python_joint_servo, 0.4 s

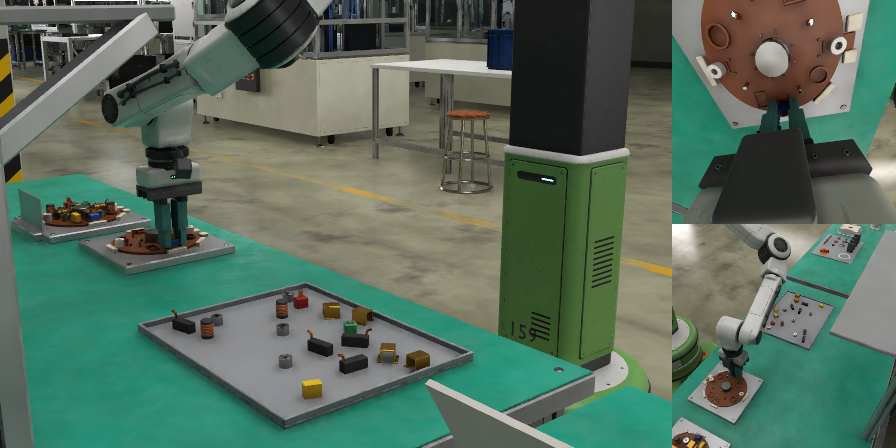R joints -19 57 112 89 -55 -71 8, 631 -241 37, 0 0 -100, -100 2 0, 17. Torso joints 604. Base. Camera 1264 1003 411, -60 -76 -25, -78 62 -1
arm.servo_j([-0.327, 0.990, 1.959, 1.554, -0.955, -1.239, 0.141])
arm.gripper.move(0.017)
torso.move(0.604)
base.move(0.000, 0.000, 0.000)

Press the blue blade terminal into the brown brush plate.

arm.servo_j([-0.328, 0.990, 1.958, 1.556, -0.954, -1.240, 0.140])
arm.gripper.move(0.032)
